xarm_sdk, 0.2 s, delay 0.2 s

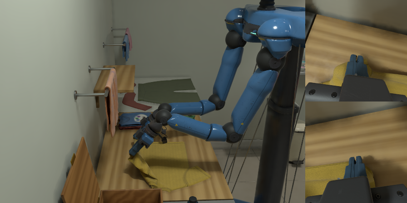R 636 -111 63, 71 -3 -70, -4 -100 0, 3. L 660 162 131, 64 -1 -77, -1 -100 1, 3. Base. Camera 663 1422 901, -7 -92 -38, -100 8 -1
right.set_servo_cartesian([636.4, -111.4, 63.5, 180.0, -45.2, -2.4])
right.set_gripper_position(26)
left.set_servo_cartesian([659.7, 161.8, 131.0, 179.5, -39.9, -0.5])
left.set_gripper_position(30)
base.move(0.0, 0.0, 0.0)

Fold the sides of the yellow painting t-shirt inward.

right.set_servo_cartesian([639.6, -112.1, 62.1, 179.8, -45.2, -2.3])
right.set_gripper_position(11)
left.set_servo_cartesian([668.1, 161.0, 126.0, 179.5, -39.8, -2.1])
left.set_gripper_position(8)
base.move(0.1, 0.0, 0.0)
